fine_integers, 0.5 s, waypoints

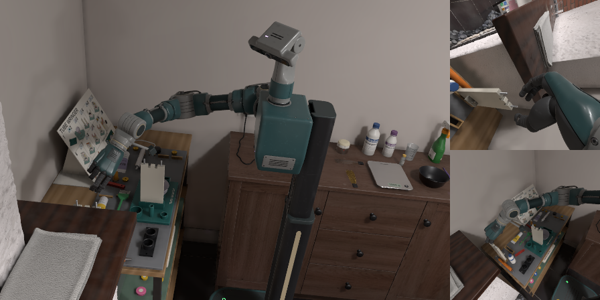R 612 164 293, 54 2 -84, -2 100 1, 33, tips 15 23 125, 24 71 125, 6 71 125, -10 40 66, -22 39 59. Base. Camera 231 1333 1194, -1 -85 -52, -99 -5 10
61223,16357,29289,-248,25708,264,3279,1486,2282,12466,2428,7067,12540,625,7055,12518,-980,4033,6599,-2158,3905,5923,0,0,0

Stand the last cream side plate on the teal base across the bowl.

62874,18926,24799,-144,25918,50,3258,1504,2262,12462,2426,7073,12538,672,7088,12515,-983,4038,6603,-2115,3946,5896,2,0,0
